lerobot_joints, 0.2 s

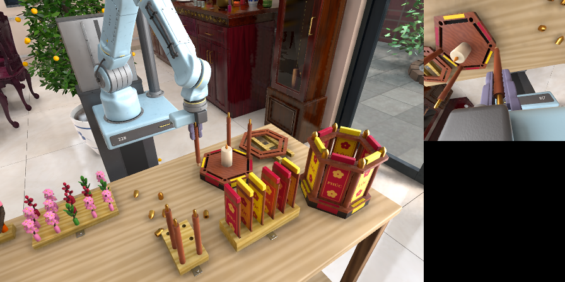R joints -19 29 -2 114 -10 43 5, 497 139 187, 1 0 -100, -1 -100 0, 13. Torso joints 524. Camera 1103 -141 615, -73 39 -57, 50 87 -4
{"j1.pos": -19.2, "j2.pos": 28.9, "j3.pos": -2.1, "j4.pos": 113.6, "j5.pos": -9.6, "j6.pos": 43.3, "j7.pos": 5.2, "grip.pos": 18, "t1.pos": 524.3}

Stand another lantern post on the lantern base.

{"j1.pos": -25.2, "j2.pos": 27.2, "j3.pos": -2.1, "j4.pos": 117.4, "j5.pos": -8.9, "j6.pos": 40.9, "j7.pos": 11.8, "grip.pos": 0, "t1.pos": 524.2}
